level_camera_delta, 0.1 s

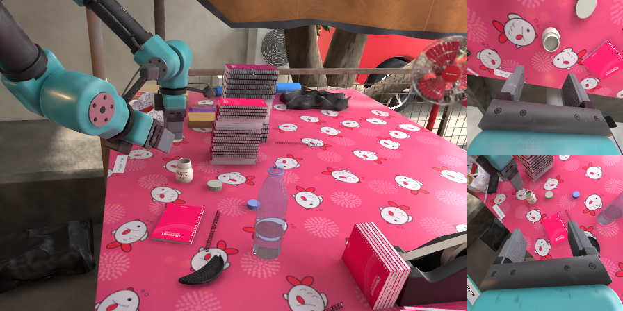R -148 298 673, 34 58 74, 90 4 -44, 74. L -142 393 949, -2 100 1, 27 1 -96, 68. Camera 550, 2 44 90, 100 -5 0

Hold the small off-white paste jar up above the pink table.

R475529545524485488500 L518531498500500498500
